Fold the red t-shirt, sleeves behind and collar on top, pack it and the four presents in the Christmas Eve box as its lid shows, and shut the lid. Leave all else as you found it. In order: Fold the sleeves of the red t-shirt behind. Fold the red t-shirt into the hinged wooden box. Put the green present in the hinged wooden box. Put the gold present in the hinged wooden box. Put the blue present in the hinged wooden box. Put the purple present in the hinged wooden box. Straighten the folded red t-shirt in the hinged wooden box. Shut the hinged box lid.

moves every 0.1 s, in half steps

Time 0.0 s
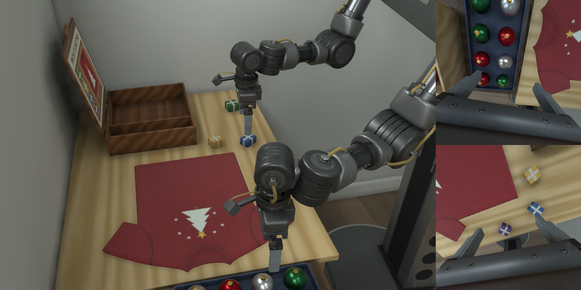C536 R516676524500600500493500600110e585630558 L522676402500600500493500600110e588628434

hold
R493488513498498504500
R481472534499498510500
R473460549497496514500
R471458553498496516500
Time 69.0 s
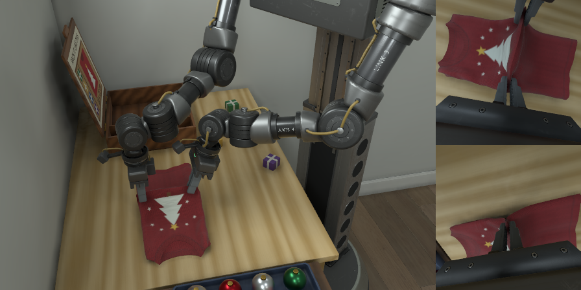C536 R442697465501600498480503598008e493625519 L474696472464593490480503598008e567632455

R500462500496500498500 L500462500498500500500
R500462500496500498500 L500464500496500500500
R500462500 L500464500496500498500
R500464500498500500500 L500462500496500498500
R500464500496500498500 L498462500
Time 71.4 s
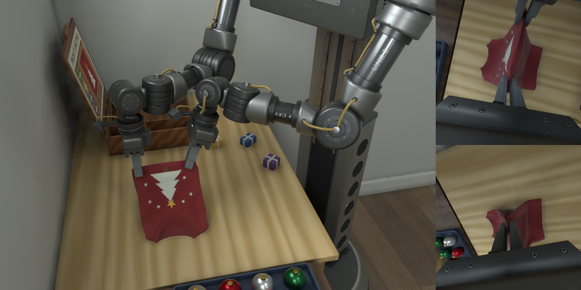C536 R442675466502599487480513597008e492629528 L474674472466592481480513597008e564630451

R500464500492500497500 L500464500492500499500
R500464500494500499500 L500466500492500497500
R500464500494500499500 L500464500494500497500
R500464500492500499500e508502497 L500466500494500499500
R500466500492500499500e510500495 L500464500492500499500
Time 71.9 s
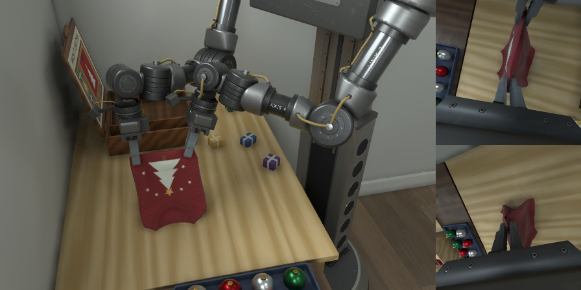C536 R442666466504598480480520596008e493630529 L474665472467591475480520596008e561628450

R500466500494500499500e506500495 L500464500492500499500
R502464500494500497500e503498494 L500464500492500499500
R500464498492500497500e501498494 L500466500492500499500
R500464498492500499500 L500464500492500497500
R500466500492500499500 L500464500494500497500
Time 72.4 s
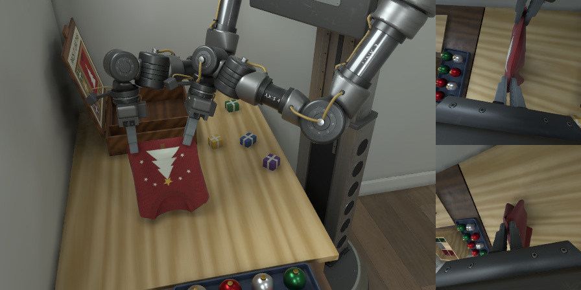C536 R442656465505596474480527594008e494629527 L474655472469589468481527594008e556625449

R500470500494500499500 L500468500494500499500
R500482500
L500494500
hold
hold
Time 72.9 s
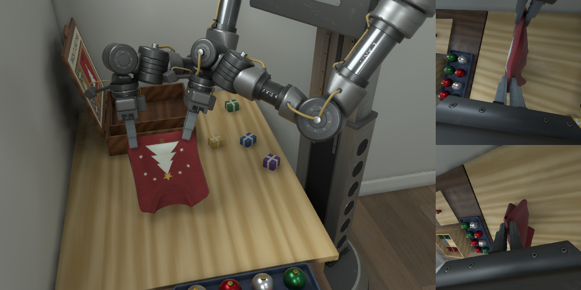C536 R442653465506596472481529594008e494629527 L474652472469589466481529594008e554624449

hold
hold
hold
hold
hold
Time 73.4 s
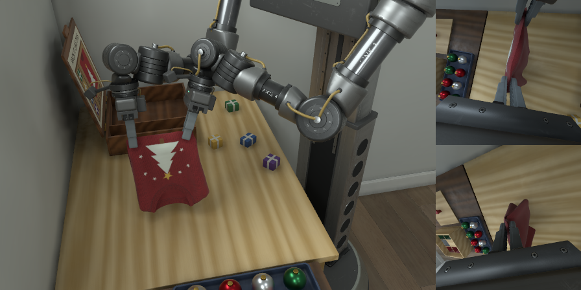C536 R442653465506596472480529594008e494629527 L474652472469589466481529594008e554624449

hold
hold
hold
hold
hold
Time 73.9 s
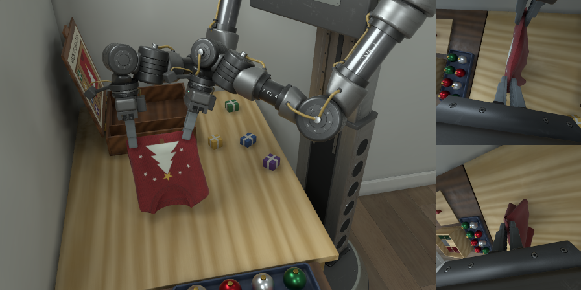C536 R442653465506596472480529594008e494629527 L474652472469589466481529594008e554624449

hold
hold
hold
hold
hold
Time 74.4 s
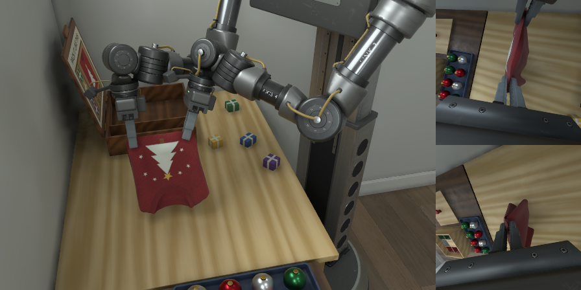C536 R442653465506596472480529594008e494629527 L474652472469589466481529594008e554624449

hold
hold
hold
hold
hold
hold
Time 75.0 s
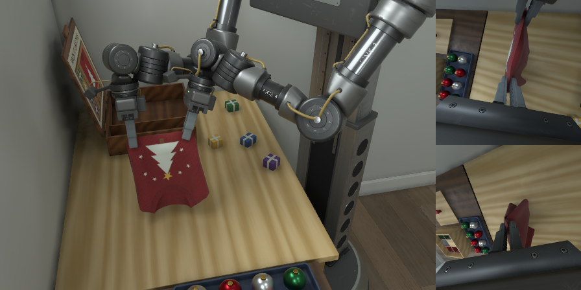C536 R442653465506596472480529594008e494629527 L474652472469589466481529594008e554624449

R494490497496508500500 L495492488496508500500
R487482491494514499500 L489484475494514499500
R485480487494518499500 L487480467494516499500
R485482487494518499500 L487480467496518498500
R485480489494518501500 L487480467494518501500
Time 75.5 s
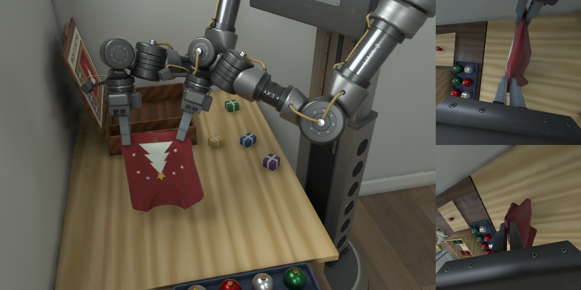C536 R439649463503594466493534594007e493628525 L471648465465588467494533594008e554624447

R485478489494518501500 L487482469494518501500
R485480489494518501500 L487480469494518501500
R485480489494516501500 L485480471494518501500
R485480489494518501500 L485480469494518501500
R487480487494518499500 L485480467494516501500
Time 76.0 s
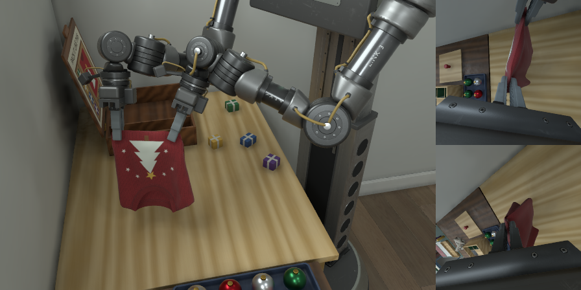C536 R435644460496592462509539592007e490627524 L467643457459586468509538592008e555624444

R487480487494518501500 L485480467494516501500
R487480489494518501500 L483480470494518501500
R487480489494518501500 L483480470492518503500
R489480489494516501500 L483480472494518503500
R489480489494518503500 L485480469494518501500
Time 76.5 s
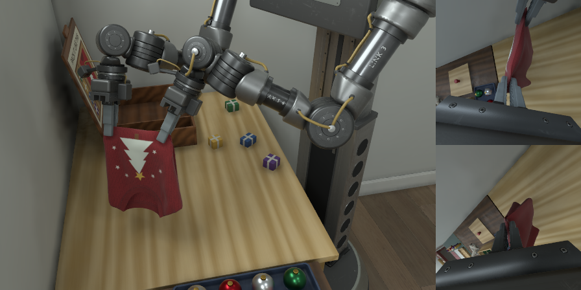C536 R431639457489590458523543587007e488626523 L463638449454584471523543587008e555624443

R489480489494518503500 L483480470494516501500
R489480489494518503500 L483480470494516503500
R489482489496516500500 L483480472494516503500
R493488493496510500500 L490488483496512502500
hold
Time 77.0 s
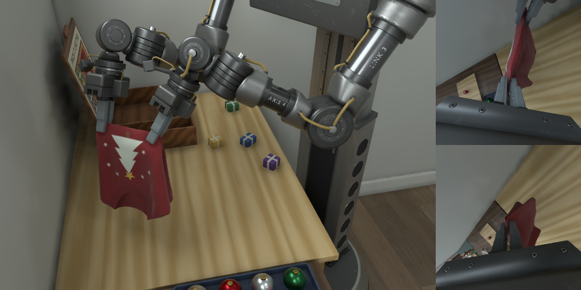C536 R429635454483588456533547582007e485625523 L459634442449582474533547582008e555623444

hold
hold
hold
hold
hold
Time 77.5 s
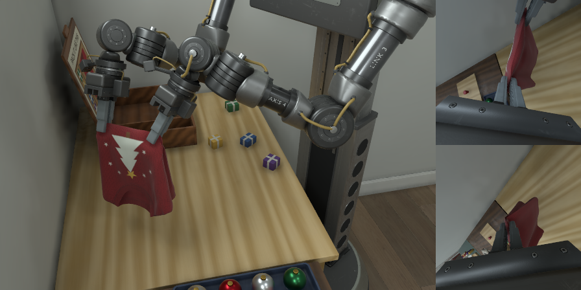C536 R429635455483588456533547582007e485625523 L459634442449582474533547582008e555623444

R500500500
hold
hold
hold
hold
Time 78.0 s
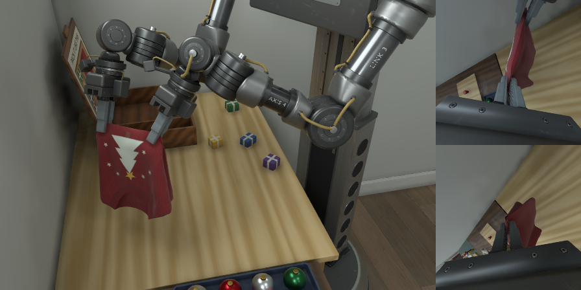C536 R429635455483588456533547582007e485625523 L459634442449582474533547582008e555623444

hold
hold
hold
hold
hold
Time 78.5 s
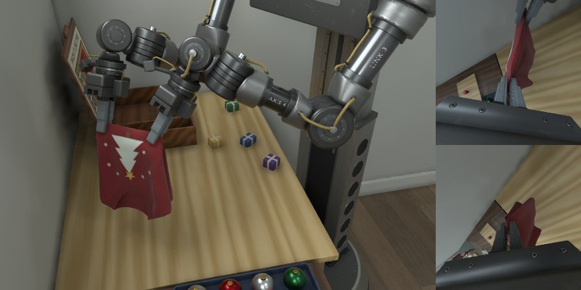C536 R429635455483588456533547582007e485625523 L459634442449582474533547582008e555623444

hold
hold
hold
hold
hold
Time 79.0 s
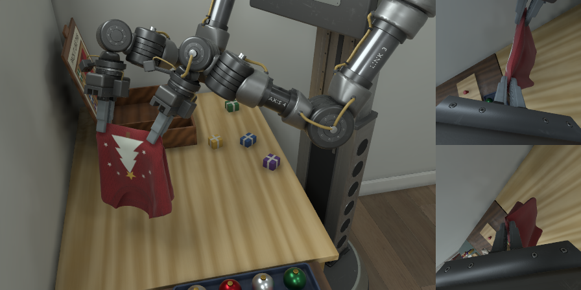C536 R429635455483588456533547582007e485625523 L459634442449582474533547582008e555623444

B500500497
B500500490
B500500479
R498500504 L498500502 B500500469
B500500459
